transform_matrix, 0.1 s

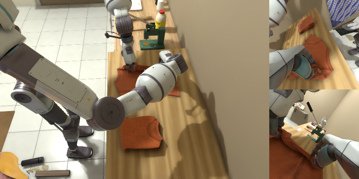R 660 87 55, -1 24 -97, -2 97 24, 0, tips 21 53 151, 31 68 154, 6 66 153. L 457 108 58, 1 29 -96, -28 92 28, 0, tips 20 -51 151, 29 -71 154, 6 -71 153. Base. Camera 438 -731 922, 4 60 -80, 100 -7 0
right matrix: -1.000 -0.023 -0.005 0.660 -0.024 0.969 0.245 0.087 0.000 0.245 -0.970 0.055; gripper: 0.000; thumb: 0.021 0.053 0.151; index: 0.031 0.068 0.154; middle: 0.006 0.066 0.153
left matrix: -0.961 -0.275 0.005 0.457 -0.262 0.919 0.294 0.108 -0.086 0.281 -0.956 0.058; gripper: 0.000; thumb: 0.020 -0.051 0.151; index: 0.029 -0.071 0.154; middle: 0.006 -0.071 0.153
base: 0.000 0.000 0.000

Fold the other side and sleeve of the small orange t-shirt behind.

right matrix: -0.999 -0.035 -0.011 0.660 -0.036 0.968 0.249 0.084 0.002 0.249 -0.968 0.049; thumb: 0.025 0.075 0.141; index: 0.029 0.049 0.146; middle: 0.007 0.061 0.150
left matrix: -0.953 -0.301 0.005 0.456 -0.286 0.909 0.303 0.103 -0.096 0.288 -0.953 0.051; thumb: 0.025 -0.074 0.141; index: 0.029 -0.054 0.147; middle: 0.006 -0.065 0.150
